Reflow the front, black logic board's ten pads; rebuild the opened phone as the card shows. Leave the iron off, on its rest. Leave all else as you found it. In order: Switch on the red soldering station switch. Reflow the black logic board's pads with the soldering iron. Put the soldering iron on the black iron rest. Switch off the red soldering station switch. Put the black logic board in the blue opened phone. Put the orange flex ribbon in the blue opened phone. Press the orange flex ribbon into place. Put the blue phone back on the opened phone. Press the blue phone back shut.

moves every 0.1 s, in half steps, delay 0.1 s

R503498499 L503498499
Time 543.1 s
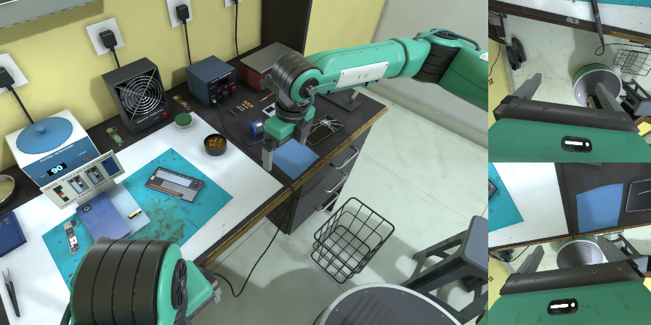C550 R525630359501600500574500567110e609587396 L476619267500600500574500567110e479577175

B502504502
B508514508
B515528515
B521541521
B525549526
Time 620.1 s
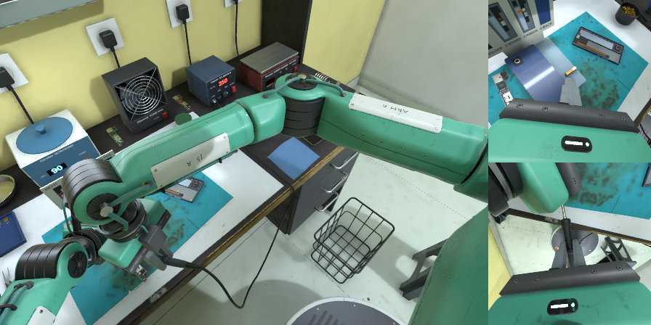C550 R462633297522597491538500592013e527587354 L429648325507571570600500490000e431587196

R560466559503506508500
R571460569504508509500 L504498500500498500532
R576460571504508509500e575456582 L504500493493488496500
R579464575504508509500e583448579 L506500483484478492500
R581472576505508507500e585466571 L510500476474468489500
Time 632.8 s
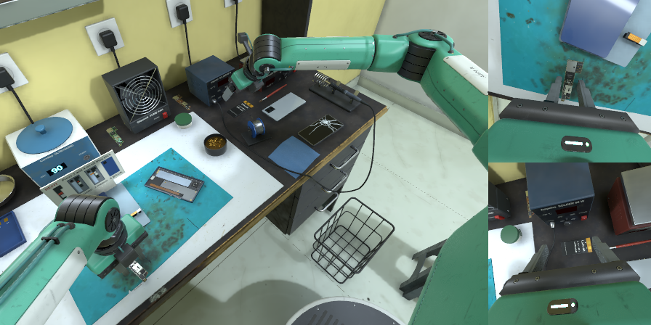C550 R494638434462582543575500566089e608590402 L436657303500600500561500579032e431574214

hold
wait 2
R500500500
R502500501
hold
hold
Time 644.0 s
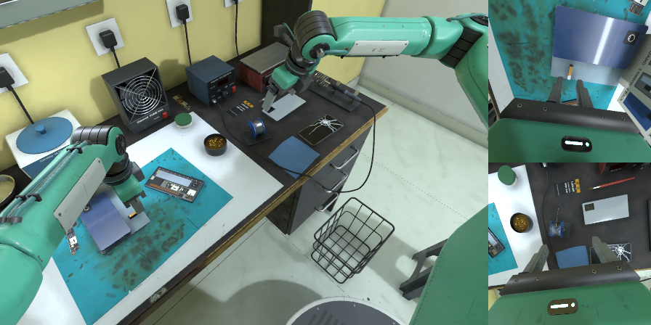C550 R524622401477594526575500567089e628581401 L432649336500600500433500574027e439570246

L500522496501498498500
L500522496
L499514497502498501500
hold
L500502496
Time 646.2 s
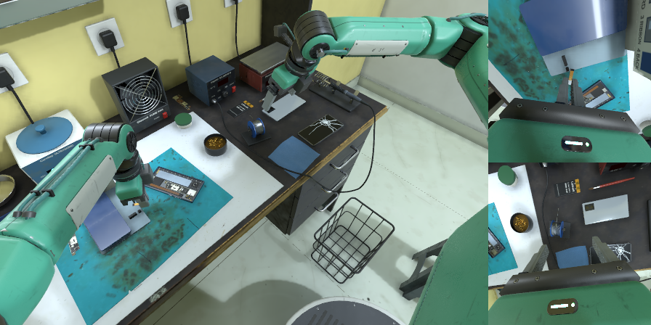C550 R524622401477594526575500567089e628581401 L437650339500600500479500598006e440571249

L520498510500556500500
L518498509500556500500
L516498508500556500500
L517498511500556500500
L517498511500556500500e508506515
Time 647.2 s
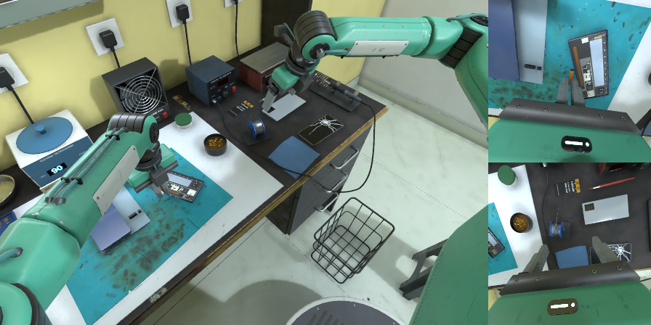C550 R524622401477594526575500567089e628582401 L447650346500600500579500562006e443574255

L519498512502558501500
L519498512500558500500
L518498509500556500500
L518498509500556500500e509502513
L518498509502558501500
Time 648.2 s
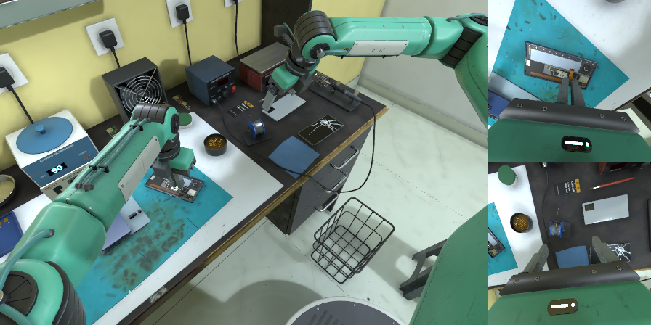C550 R524622401477594526575500567089e627582401 L455650352500600500595500470006e446577261

hold
hold
L499498497
hold
hold
hold
L499498497
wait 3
L502514496e504504506
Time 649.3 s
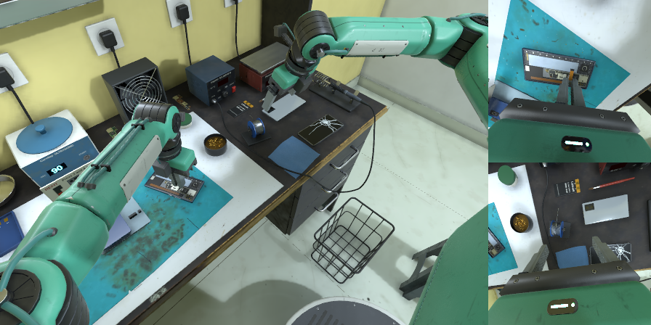C550 R524622401477594526575500567089e627582401 L456650352500600500593500463006e446577261

L502528496
L501528498500498500500
L499518497
L499506497
hold
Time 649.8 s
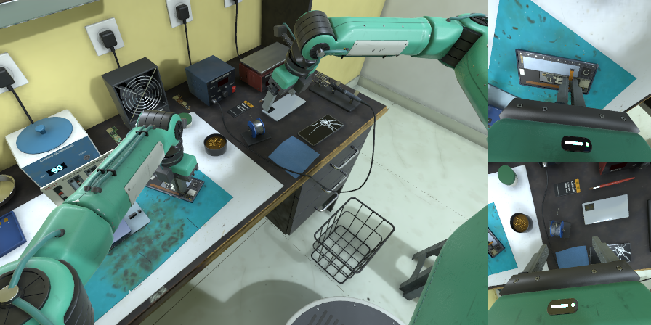C550 R524622401477594526575500567089e627582401 L456655352500600499593500464006e447579262

hold
L502498496500500500506
hold
hold
hold
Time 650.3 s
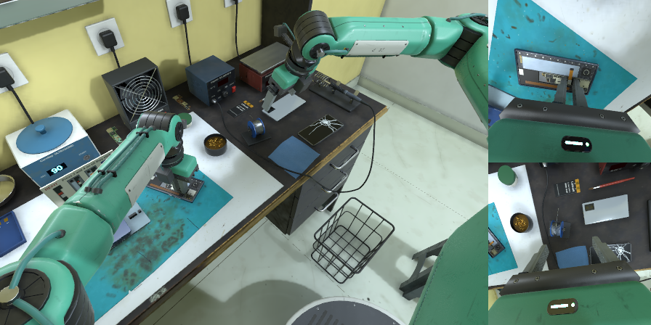C550 R524622401477594526575500567089e627582401 L456655352500600499593500464012e447580262

L500492500
L500488500503500499487
L501488498
L500494496500500500500
L501498498
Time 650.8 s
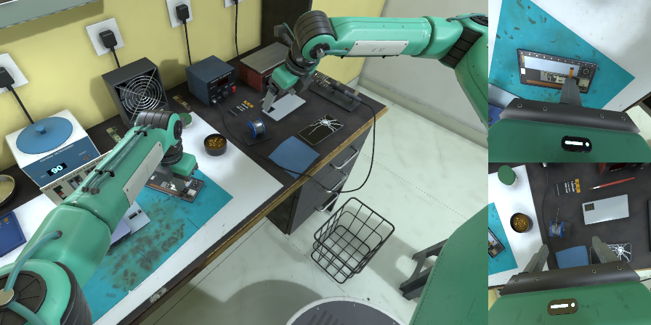C550 R524622401477594526575500567089e627582401 L456654352500600500593500464000e446579261

hold
hold
hold
L500504496
L499512497
L501514498
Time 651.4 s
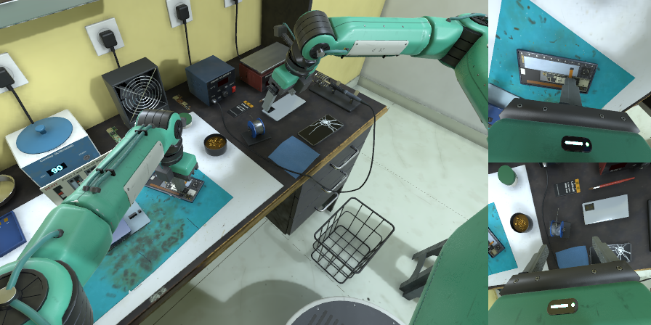C550 R524622401477594526575500567089e627582401 L456654352500600500593500464000e447579262

L501512498
L502512496
hold
hold
L502490496
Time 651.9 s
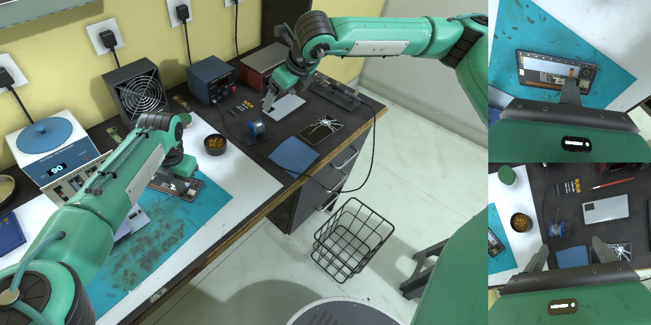C550 R524622401477594526575500567089e627582401 L456655352500600500593500464000e447580262

L500468496
L490452493500494500500e498474495
L478452487500484500540e495474488
L456468476500468500540e488484479
L436486466500456500540e483492467
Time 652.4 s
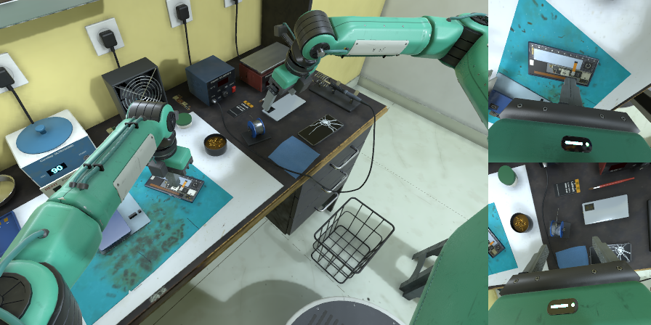C550 R524621401477594526575500567089e627581401 L453647350500600500596500472010e446576260

L427496462500450500540
L426496461500448500540
L429496463500448500533
L427494462500448500500
L427494462500448500500e488498474
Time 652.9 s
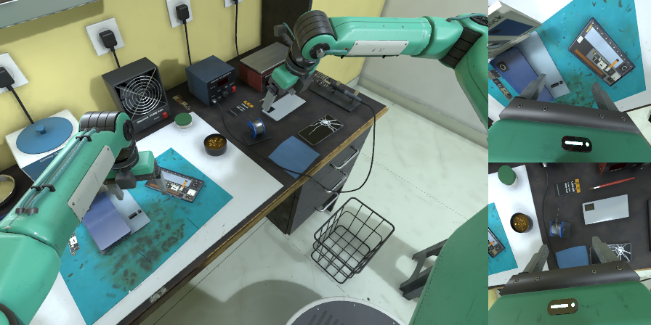C550 R524622401477594526575500567089e628582401 L434646341500600500598500518094e441575250

L429496463500450500500e491496478
L429496463500450500500
L433496464500452500500
L445496471500462500500
L461496479499474502500
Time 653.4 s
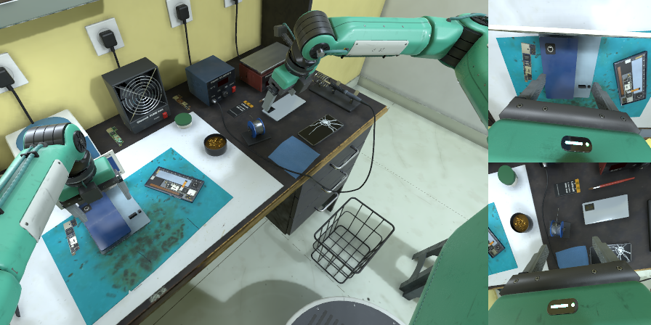C550 R524622401477594526575500567089e628582401 L415645332500600500580500560094e437574243

L481496488499486502500
hold
hold
hold
L502500496
L502504496
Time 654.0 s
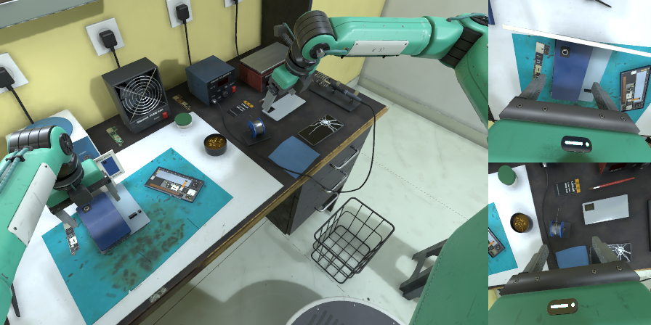C550 R524622401477594526575500567089e628581401 L411645330500600500575500567094e437574242

L503522495
L504540493502498501500
L503544495e500520504
L500532496
L501516498
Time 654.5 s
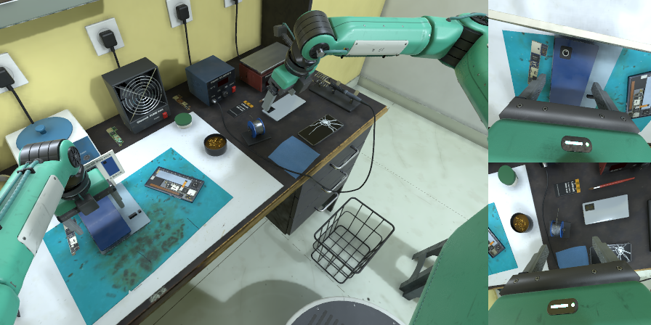C550 R523621401477594526575500567089e628581401 L412653329499600500574500567094e436578241

hold
hold
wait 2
L501498498500500500478
hold
hold
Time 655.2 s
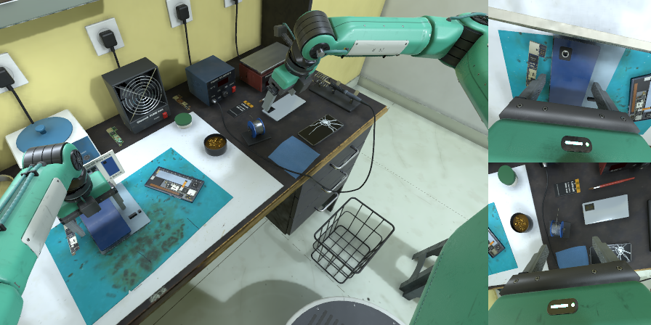C550 R524622401477594526575500567089e628581401 L412654329499600500574500567083e437578241

hold
hold
L501498498501500498496
hold
L502498496500500500500
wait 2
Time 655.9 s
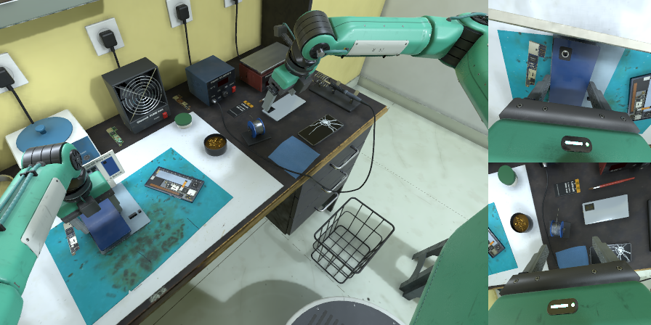C550 R524622401477594526575500567089e628581401 L412654329500600500574500567074e436579241

L507482490
L515468483500502500500
L527466478500514500500
L536478478500526500500
L535488493500540500500
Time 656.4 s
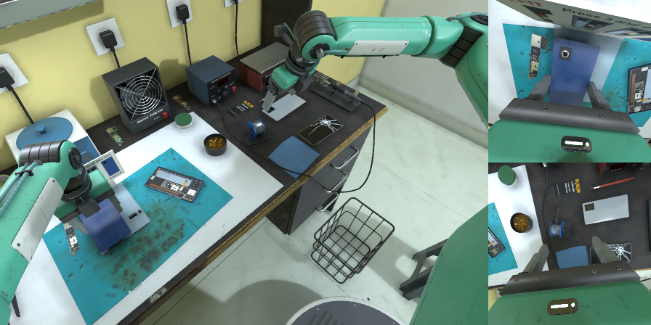C550 R524622401477594526575500567089e628581401 L415649326500600500577500564074e435576237

L528496507500550500500e504500511
L524500514500554500500e506498519
L524500514500556500500
L525498512500556500500
L527500513500556500500
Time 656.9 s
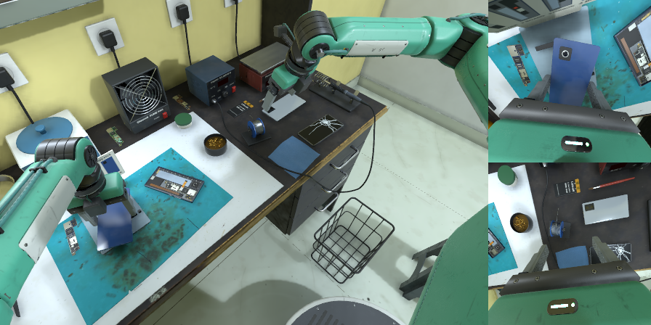C550 R524622401477594526575500567089e628582401 L422648328500600500597500525074e435574237

L527500513500556500500
L524500514500556500500e506506519
L524498514500556500500e507502521
L524498514502556501500e506502519
L524498514502556501500
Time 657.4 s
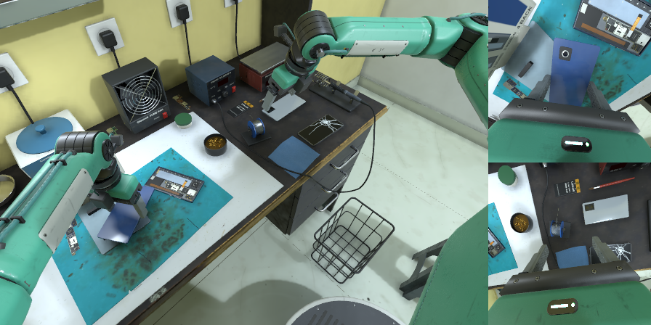C550 R524622401477594526575500567089e628581401 L429649332500600500597500474074e437576241

L523498512500554500500
L525500512500556500500
L524500514500556500500
L524498514500554500500e509502522
L525498512502554501500e507502521
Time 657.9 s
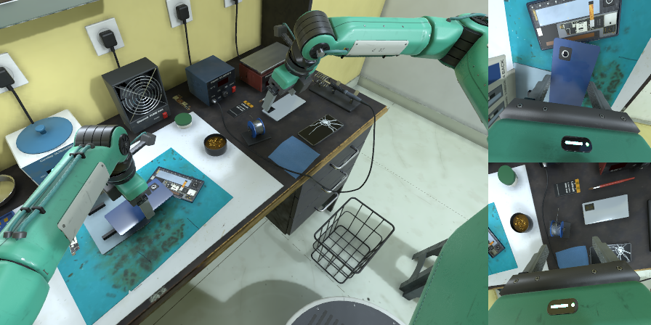C550 R524622401477594526575500567089e628582401 L435649336500600500570500429074e438577245

L525498512502554501500e507502517
L525500512500556500500
L524500514500554500500
L524500514500554500500
L523500512500556500500
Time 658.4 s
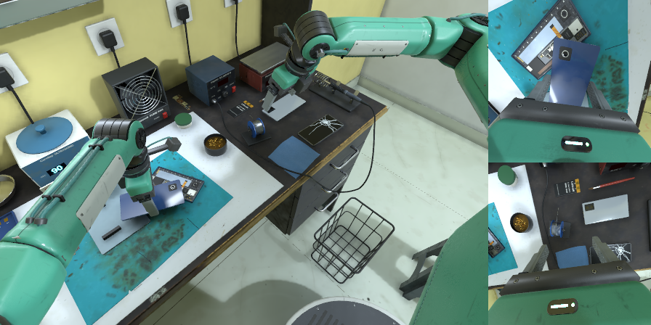C550 R524622401477594526575500567089e628582401 L442649341500600500527500404074e440578249

L523498512502556501500e508504520
L524498514502554501500e510500521
L523498512500552500500e511502523
L518498509500542500500
L513498506501530498500
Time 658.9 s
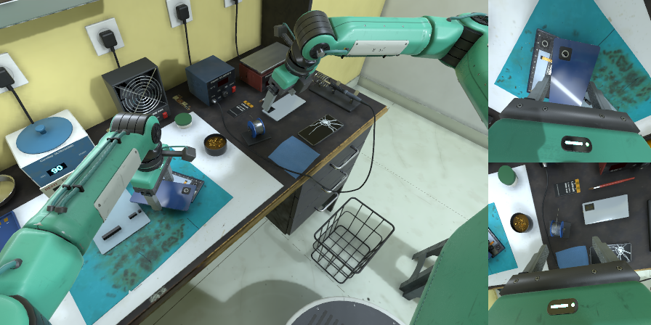C550 R524622401477594526575500567089e628581401 L448649345500600499477499403074e442578253

L506498501501516498500
hold
hold
L501498498
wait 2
L502504514
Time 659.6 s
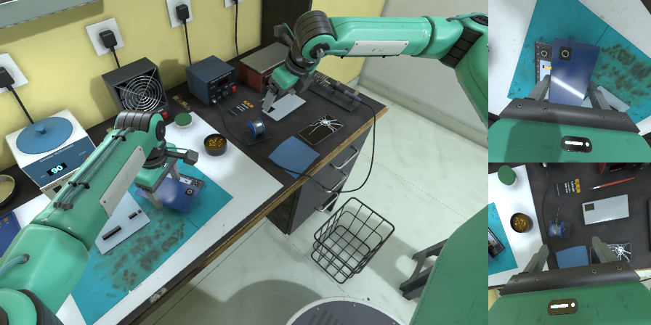C550 R524622401477594526575500567089e628581401 L450649346501600500463500407074e442579254

L504508533
L506512546
L506514547
L504516533
L503518513
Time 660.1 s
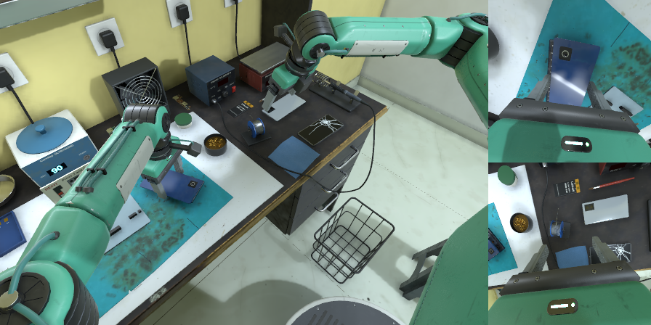C550 R524622401477594526575500567089e628581401 L450652355501600499463500407074e448582263

L502516501502500501500
L499510497
L499504497
hold
hold
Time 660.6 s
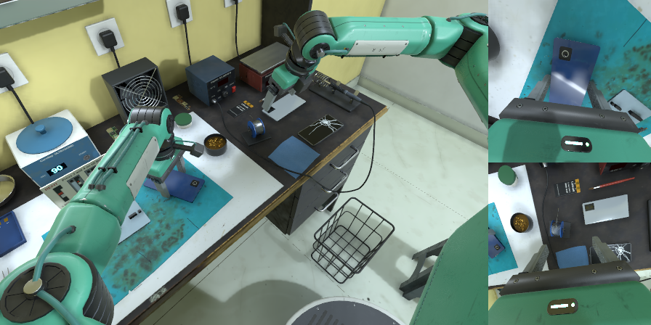C550 R524622401477594526575500567089e627581401 L451655357500600500463500407074e449584265

hold
L501498498
L501496498500500500511
hold
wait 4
L499490497e503492504
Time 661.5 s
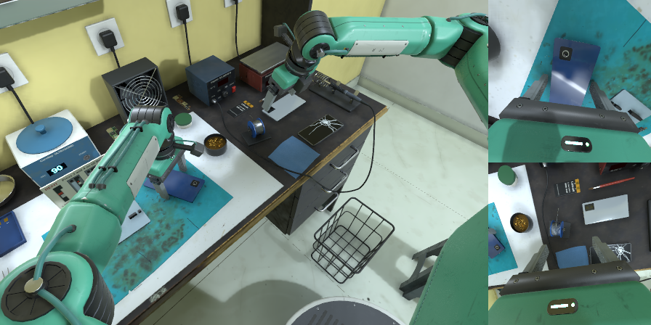C550 R524622401477594526575500567089e627581401 L451655357500600500463500407085e449584265

L499482497502500501460
L499484497502500501460
L500494496500500500460
L502498496500500500460
L501498498500500500460
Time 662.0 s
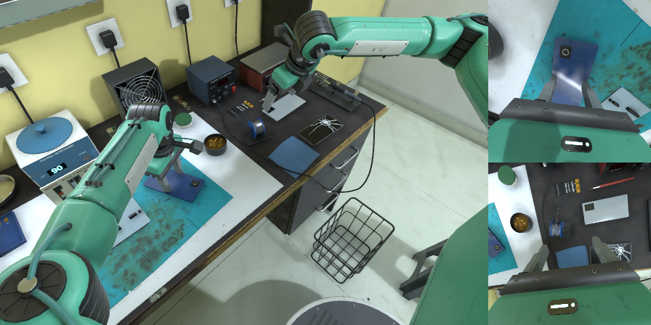C550 R524622401477594526575500567089e628581401 L450653357500600500463500407045e449582265

L501498498500500500460
hold
hold
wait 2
L499504497
L499510497
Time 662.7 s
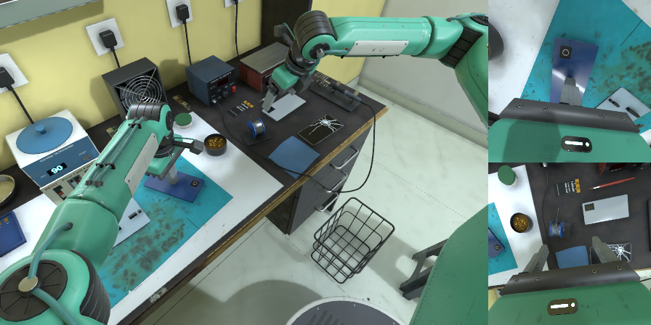C550 R524622401477594526575500567089e627581401 L451653357500600500463500407000e449582265

L501514498
L501512498
L502516496
L502520496
L502522496
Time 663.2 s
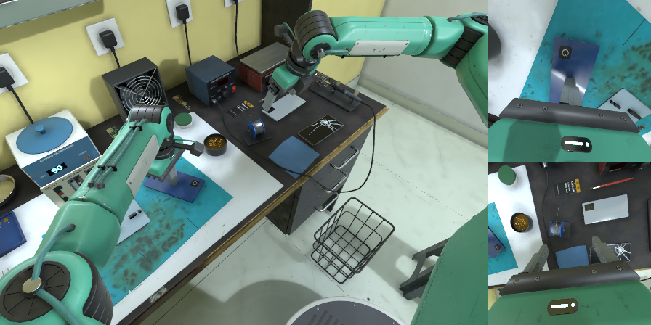C550 R524621401477594526575500567089e627581401 L451654357500600500463500407000e449583265

hold
hold
L501496498
L502472496
L503436495e498466499
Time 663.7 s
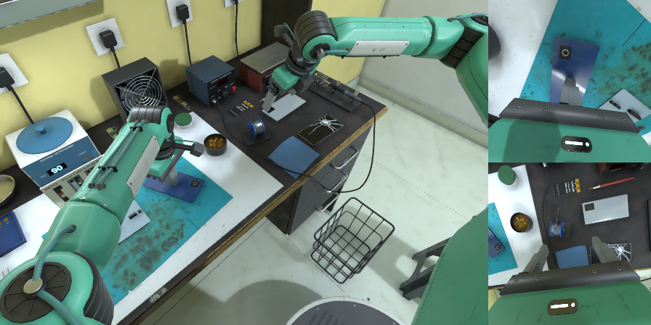C550 R524622401477594526575500567089e627582401 L451655357500600500463500407000e449584265

L507410490500500500540e498452495
L522408478500500500540e493448483
L540424464500500500540
R499498497 L550436453500500500540
L557440448501500498540
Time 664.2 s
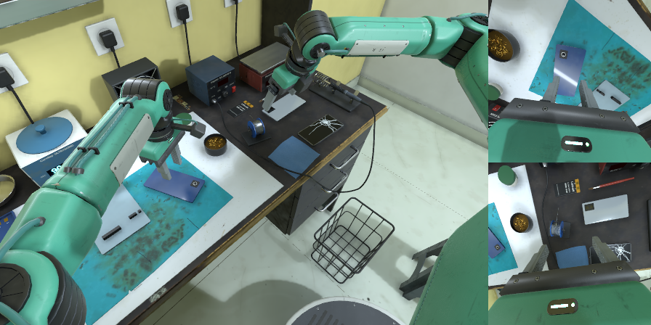C550 R524622401477594526575500567089e628581401 L455635353500600500463500407048e447572261

L560442447501500498521e487464467
L557444448
L545456460
L530470470498500499500
L517484484
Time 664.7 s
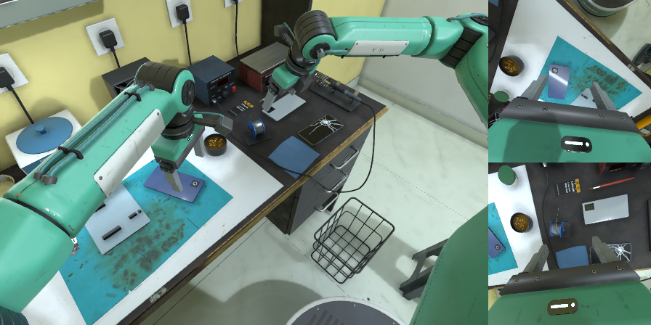C550 R524621401477594526575500567089e627582401 L469621341500600501463501407090e443563251

hold
hold
hold
hold
hold
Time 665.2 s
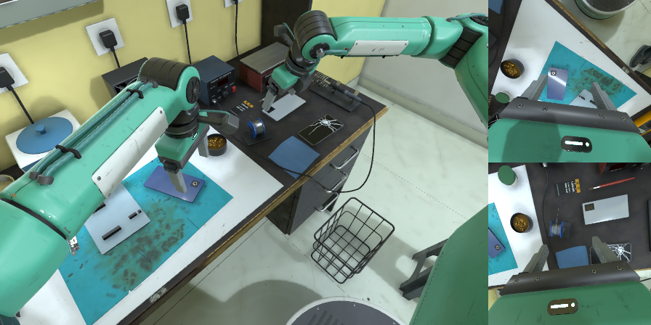C550 R524622401477594526575500567089e627582401 L471619339500600500463500407090e443562251

hold
hold
hold
hold
hold
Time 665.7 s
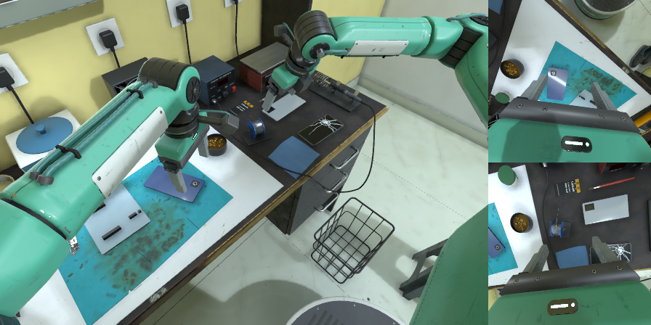C550 R524622401477594526575500567089e627582401 L471619339500600500463500407090e443562251

done
